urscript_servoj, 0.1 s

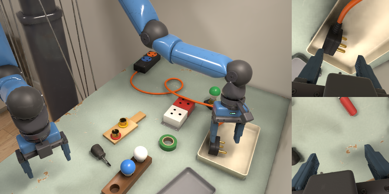R joints -3 10 105 0 -115 3, 483 -193 92, 0 0 -100, 0 -100 0, 94. L joints 11 40 56 8 -87 133, 684 306 80, 16 -11 -98, 59 81 1, 66. Torso joints 680. Base. Camera 976 -210 674, -64 44 -63, 56 83 2
servoj([-0.0565, 0.1768, 1.8357, 0.0000, -2.0120, 0.0565]) # right
rq_move(0) # right
servoj([0.1999, 0.6907, 0.9707, 0.1401, -1.5230, 2.3137]) # left
rq_move(76) # left
set_torso([0.680])
set_base([0.000, 0.000, 0.0000])

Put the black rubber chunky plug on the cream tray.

servoj([-0.0564, 0.1764, 1.8365, 0.0000, -2.0120, 0.0564]) # right
servoj([0.1825, 0.6244, 1.2178, 0.1449, -1.7078, 2.3588]) # left
set_base([0.000, 0.000, -0.0004])
